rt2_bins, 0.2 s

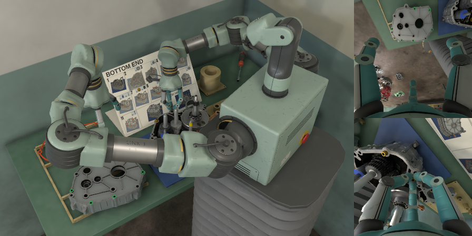R 512 -141 152, -17 16 -97, -8 -99 -14, 5, tips 0 -9 146, 9 5 147, -10 6 147. L 466 261 402, 0 0 -100, 0 -100 0, 142, tips 0 82 147, 71 -41 147, -71 -41 147. Base. Camera -295 785 1295, 46 -54 -70, -76 -65 0

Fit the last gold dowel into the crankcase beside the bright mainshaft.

0 128 128 128 128 128 128 255 128 128 128 128 128 128 128 128 128 128 128 128 128 128 128 0 128 128 128 128 128 128 128 128 128 128 128 128
